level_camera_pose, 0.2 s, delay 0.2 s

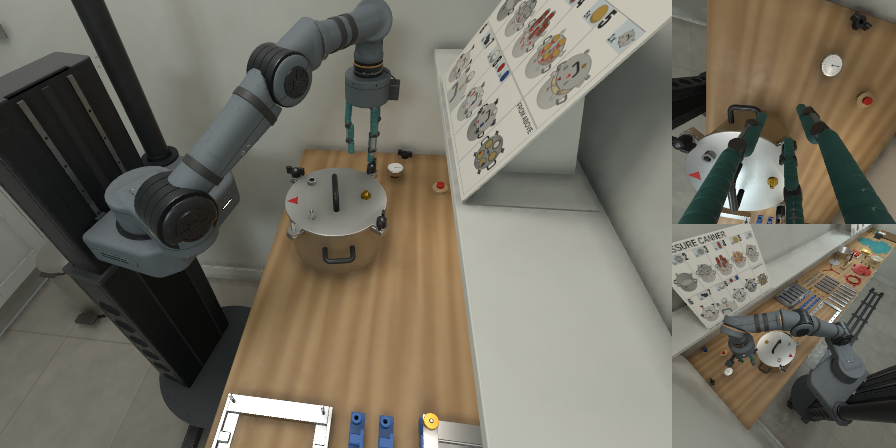R 53 545 794, -1 100 -1, 65 2 76, 55. Base. Camera 712, -3 72 70, 100 4 0
R513636448499600499565502576055 B500500500

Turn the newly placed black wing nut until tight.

R519636441499600500564501576055
